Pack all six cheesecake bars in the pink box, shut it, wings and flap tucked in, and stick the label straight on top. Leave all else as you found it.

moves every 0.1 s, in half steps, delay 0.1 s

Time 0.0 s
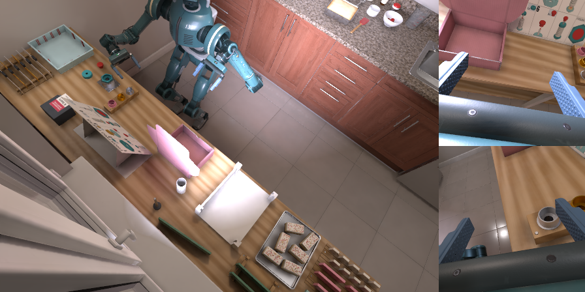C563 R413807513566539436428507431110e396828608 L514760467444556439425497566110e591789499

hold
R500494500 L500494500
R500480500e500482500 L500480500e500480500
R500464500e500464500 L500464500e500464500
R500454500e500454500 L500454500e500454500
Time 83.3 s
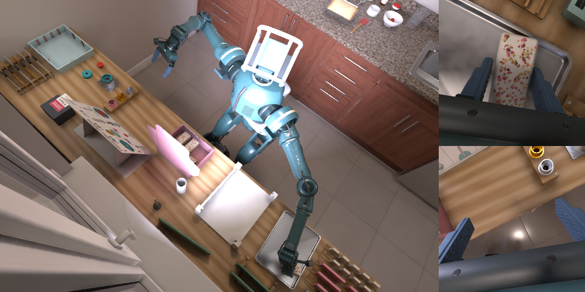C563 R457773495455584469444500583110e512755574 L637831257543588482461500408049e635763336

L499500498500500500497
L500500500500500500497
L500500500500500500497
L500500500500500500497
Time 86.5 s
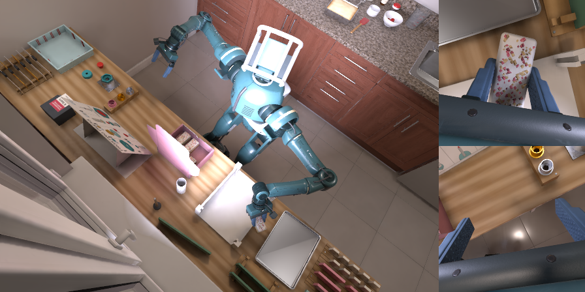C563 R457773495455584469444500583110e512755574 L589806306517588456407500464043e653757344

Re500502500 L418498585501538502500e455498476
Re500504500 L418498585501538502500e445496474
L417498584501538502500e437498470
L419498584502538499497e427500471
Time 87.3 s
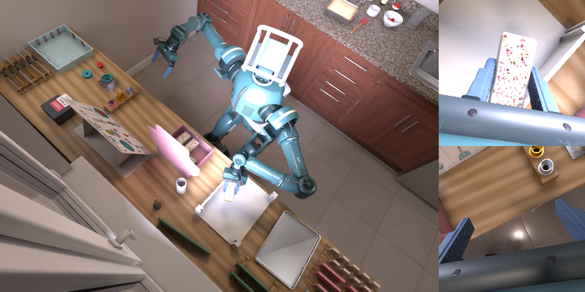C563 R457773495455584469444500583110e511756574 L554805341492588454402500519043e626757334

L418498585500538500500e398500493
L418496585500538500497e398498502
L419496584501538502500e402498509
Re500500500 L421496585501538502500e405496516
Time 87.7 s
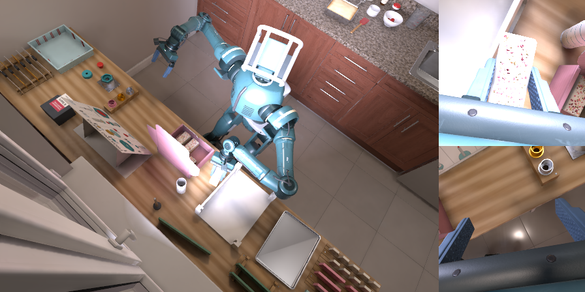C563 R457773495455584469444500583110e511756574 L537805359480588458410501545043e604756333

L421496585501538502497
L424496583500536500497
L437496568501530502500
L454498551501522502500
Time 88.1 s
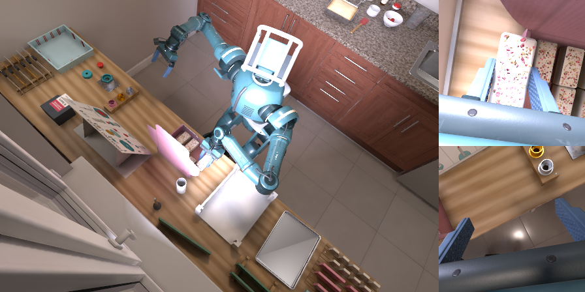C563 R457773495455584469444500583110e511756574 L520804377469588465426501567043e585756338

L477498525501512502500
hold
hold
hold
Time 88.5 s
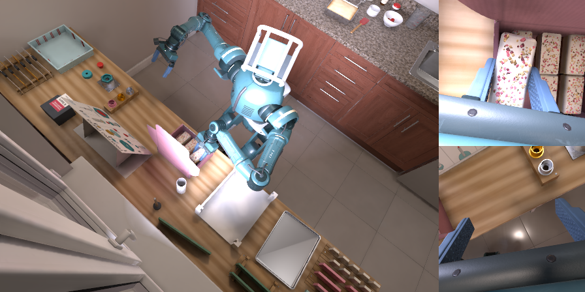C563 R457773495455584469444500583110e511756574 L514804384465588469433500574043e578756341

Re503496500
B498496503
B496488509
B493480516
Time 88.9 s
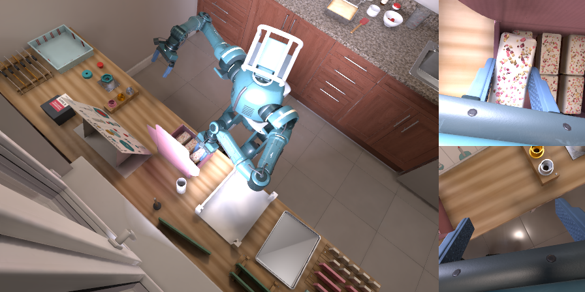C563 R457773495455584469444500583110e511756574 L514804384465588469433500574043e578756341

B491474520
B490469523
L500498500 B489467525
B489468526
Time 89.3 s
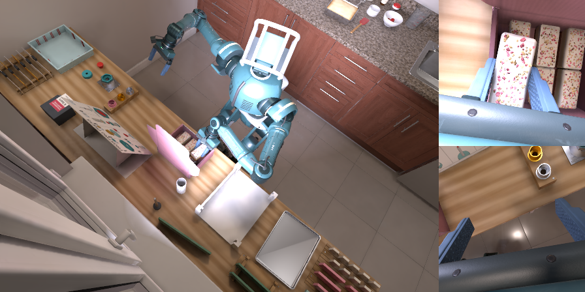C563 R452773499457584466438500579110e499756582 L516804391467588467428500570043e583756355

B490471523
B492476519
B494483513
B497491507
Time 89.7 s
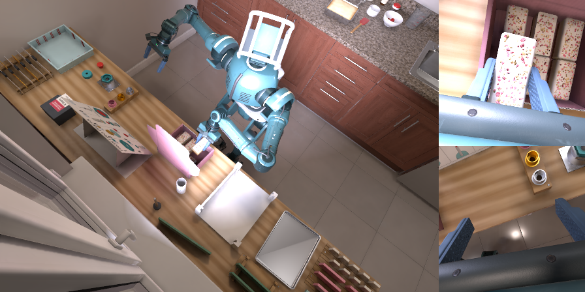C563 R446773502460584463434501575110e490756587 L517804399470588465424500565043e587756365

hold
hold
hold
hold
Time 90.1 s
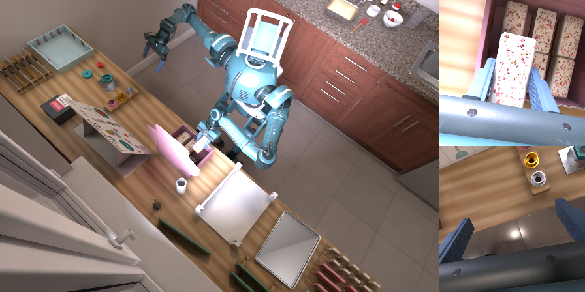C563 R446773502460584463433500574110e489756587 L518804399470588465424500565043e587756366

hold
hold
L500526500498500501500
L500556500497500503500
L500576500497500503500
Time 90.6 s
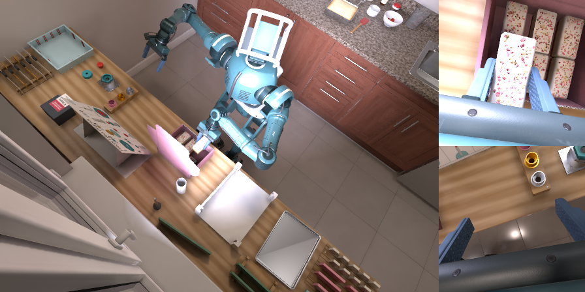C563 R446773502460584463433500574110e489756588 L518808399469588464424500565043e587759366

L500580500497500503500
L500582500
L500576500e500538506
L497558497e498522504
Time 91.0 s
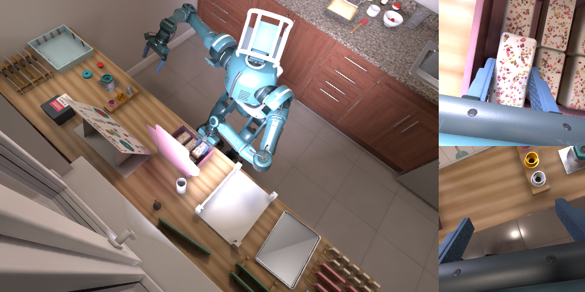C563 R446773502460584463433500574110e489756588 L517825399468587462424500564043e587768367

L496538495501500502510
L496518498501500502509
L499506498
hold
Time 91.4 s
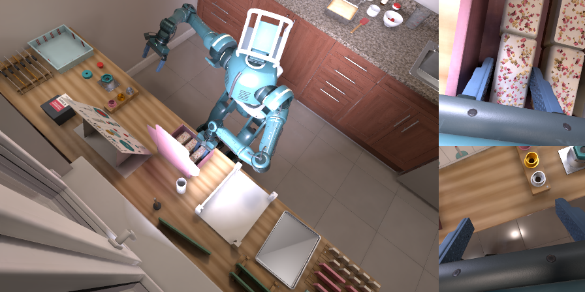C563 R446773502460584463433500574110e489756588 L517832398468587462424500565052e587770367

hold
hold
L501472502
R500500497500498500460 L504444505
R501500480500490500460 L508418506
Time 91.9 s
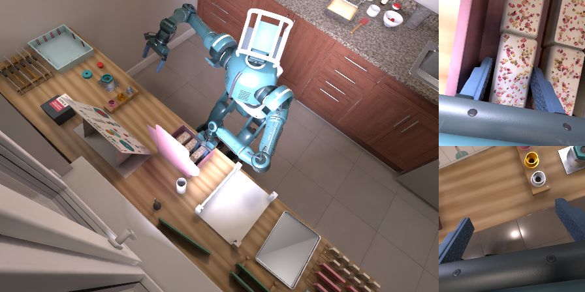C563 R446773502460584463433500574110e489756588 L517830398468587462424500565052e587770367

R501502462500480500460 L512410505498504501497
R502502445497472500460 L515418490497516505500
R504500432497464500460 L516428470496528511497
R505500427498462501460e476498479 L515444460498534513500e602466480
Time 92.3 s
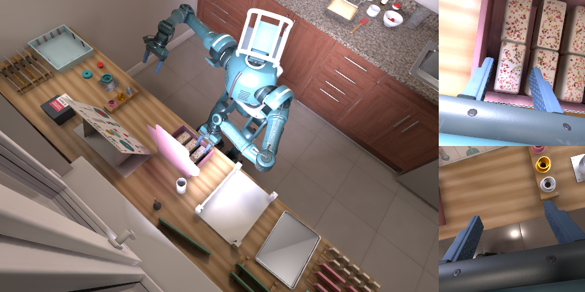C563 R446773495465584458424501565078e485755584 L519812399464586463427499568049e591761365

R505502427498462501460e459494459 L514450458499536514497
R502502429498462501464e459496453 L513454460499536514500
R505502429499462498500e459496451 L513454457499536514500
R505500429497464500500 L513456460498536513500
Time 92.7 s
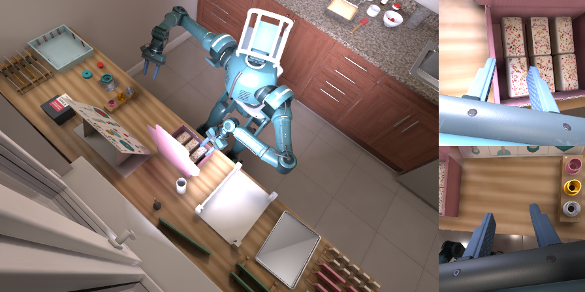C563 R446773479478583448409501541042e476754576 L522801390448581474447493585043e613756362

R505500429497462500500 L513456460498536513500
R505502429498462501500 L510454460499536514500
R503500431498462501500 L505454461499536514497
R504502432497462500500 L499454466499536514500
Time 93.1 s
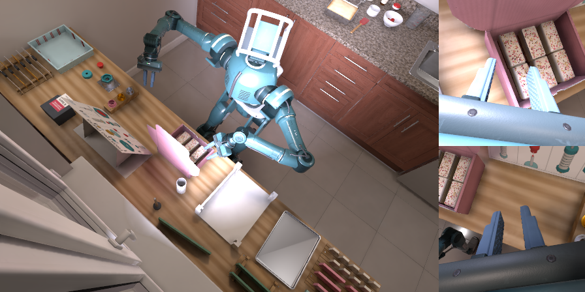C563 R447773464494582443401502514024e468753564 L525791381435575489472490595043e632754365

R504502432497462500500 L494454468498538515500
R504502432498462501500 L486452469498538515500
R503500431498462501500e478492426 L481454472498536515500
R504502432497464500500e481494424 L475454477498536513500e476500491
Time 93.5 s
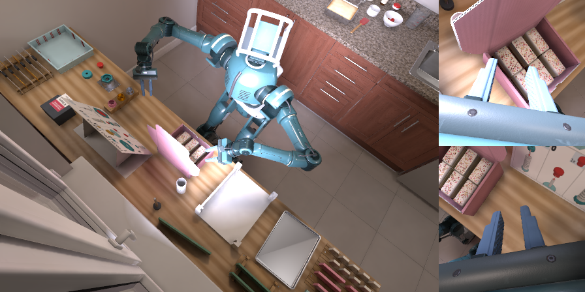C563 R448774450510581443401502486024e461753550 L524781374427568507499489599040e638754367

R504500432497464500500 L469454480498536513500e467496489
R504502432498462501500 L464452481499538514500
R504502432498462501500 L464456481499536514500
R503502434497462500500 L467454481498536515500
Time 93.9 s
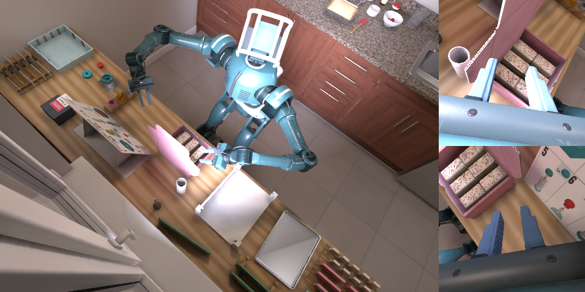C563 R448774434528580447410502456024e457752527 L517770369425560529530491595040e629754364

R503502434497462500500 L467452481498536515500
R501502435497462503500 L466454479499536514500
R503502436497464503500 L467456481499534514500
R503502449498470501500 L474464483499528511500
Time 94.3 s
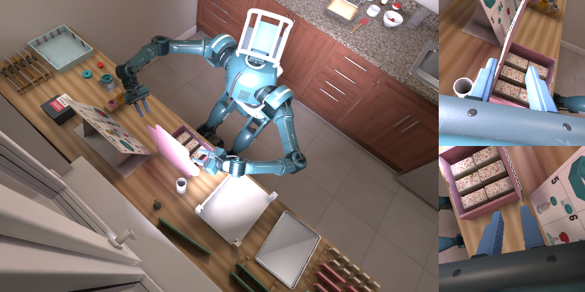C563 R449774422540579454424501435024e458752511 L511762366429554545551496586040e618755362

R502500463500480500500 L482474489498520507500
R500500482501490502500 L490486495498512504500
hold
R498500501498500501500
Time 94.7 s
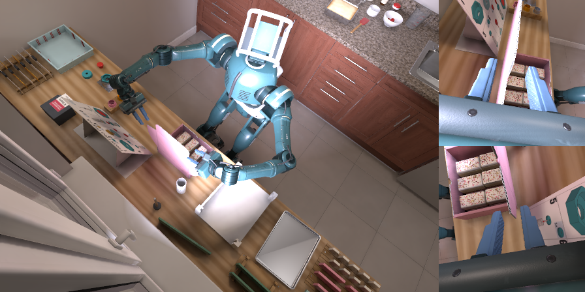C563 R449774413547579461436500423024e463749495 L507756363434550556565500576040e607754362

hold
R500500500
hold
hold
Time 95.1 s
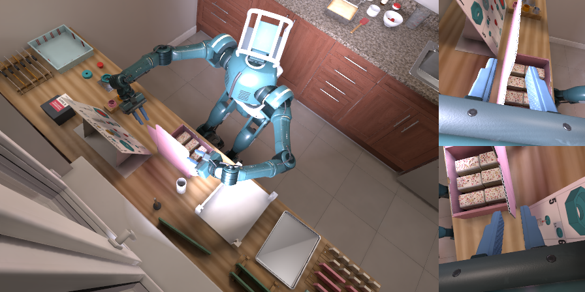C563 R449774414547579460436499423024e463749496 L507756363434550556565500576040e607754362

L488510513500500500484
L475520530
L468528536500500500500
L467526532
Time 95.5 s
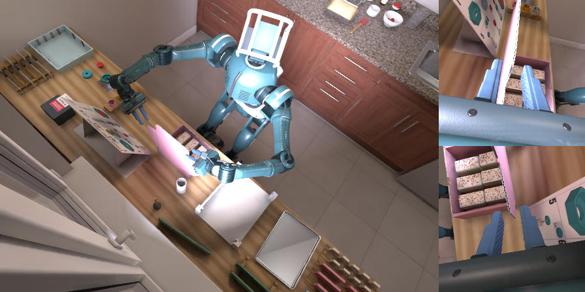C563 R449774414547579460436500423024e463750496 L502759368434550556565500576024e606755362

L470522526
L473518521
L485512510
L495504504
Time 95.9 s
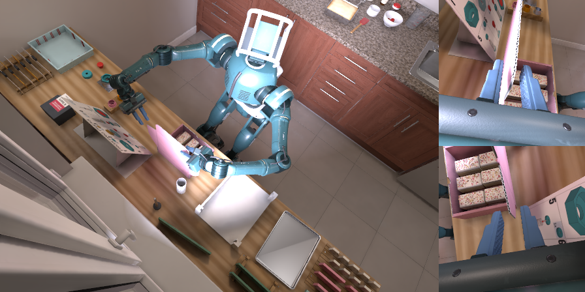C563 R449774414547579460436500423024e463750496 L497763372434550556565500576024e603757362

hold
L500498500500500500476
hold
L498500501
